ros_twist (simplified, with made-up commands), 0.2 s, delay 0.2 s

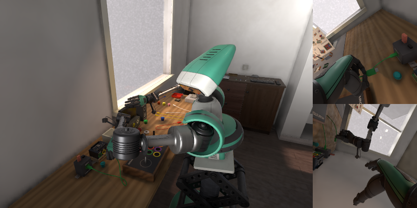R 545 -60 279, 85 51 -14, -44 83 36, 96, tips 15 -12 123, 21 106 124, 4 106 125, -13 107 122, -28 104 102. L 487 232 107, 9 -2 -100, 9 -100 3, 0, tips 17 -37 106, 19 -53 108, 7 -45 63, -10 -42 56, -22 -42 51. Base. Camera 24 821 746, 31 -86 -41, -94 -34 0

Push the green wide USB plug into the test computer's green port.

right_twist: {linear: {x: 0.000, y: 0.000, z: 0.000}, angular: {x: 0.00, y: 0.00, z: 0.00}}
right_gripper: {position: 0.096}
right_thumb: {thumb_x: 0.000, thumb_y: 0.000, thumb_z: 0.000}
right_index: {index_x: 0.000, index_y: 0.000, index_z: 0.000}
right_middle: {middle_x: 0.000, middle_y: 0.000, middle_z: 0.000}
right_ring: {ring_x: 0.000, ring_y: 0.000, ring_z: 0.000}
right_little: {little_x: 0.000, little_y: 0.000, little_z: 0.000}
left_twist: {linear: {x: 0.000, y: -0.051, z: -0.088}, angular: {x: 0.03, y: 0.01, z: -0.02}}
left_gripper: {position: 0.000}
left_thumb: {thumb_x: 0.000, thumb_y: 0.000, thumb_z: 0.000}
left_index: {index_x: 0.000, index_y: 0.000, index_z: 0.000}
left_middle: {middle_x: 0.000, middle_y: 0.000, middle_z: 0.000}
left_ring: {ring_x: 0.000, ring_y: 0.000, ring_z: 0.000}
left_little: {little_x: 0.000, little_y: 0.000, little_z: 0.000}
cmd_vel: {linear: {x: 0.000, y: 0.000}, angular: {z: 0.00}}
